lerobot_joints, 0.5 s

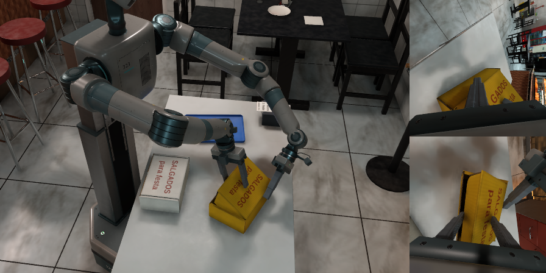R joints 98 9 -125 104 69 -58 14, 597 -5 125, 29 0 -96, 96 1 29, 80. L joints 69 22 -93 52 136 -56 0, 720 37 79, -6 -76 -64, -5 -64 77, 0. Torso joints 810. Base. Camera 1092 -991 1371, -40 62 -67, 83 55 0
{"right_j1.pos": 98.2, "right_j2.pos": 9.3, "right_j3.pos": -125.4, "right_j4.pos": 104.4, "right_j5.pos": 69.3, "right_j6.pos": -57.7, "right_j7.pos": 13.7, "right_grip.pos": 63, "left_j1.pos": 68.5, "left_j2.pos": 22.4, "left_j3.pos": -92.9, "left_j4.pos": 52.4, "left_j5.pos": 135.5, "left_j6.pos": -55.8, "left_j7.pos": 0.2, "left_grip.pos": 0, "t1.pos": 809.6, "forward.pos": 0.0, "left.pos": 0.0, "turn_left.pos": 0.0}

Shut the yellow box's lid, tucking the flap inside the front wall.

{"right_j1.pos": 95.9, "right_j2.pos": 9.5, "right_j3.pos": -124.1, "right_j4.pos": 97.9, "right_j5.pos": 80.1, "right_j6.pos": -56.2, "right_j7.pos": 2.2, "right_grip.pos": 62, "left_j1.pos": 68.5, "left_j2.pos": 22.2, "left_j3.pos": -92.9, "left_j4.pos": 51.9, "left_j5.pos": 135.6, "left_j6.pos": -56.2, "left_j7.pos": 0.1, "left_grip.pos": 0, "t1.pos": 809.3, "forward.pos": 0.0, "left.pos": 0.0, "turn_left.pos": 0.0}
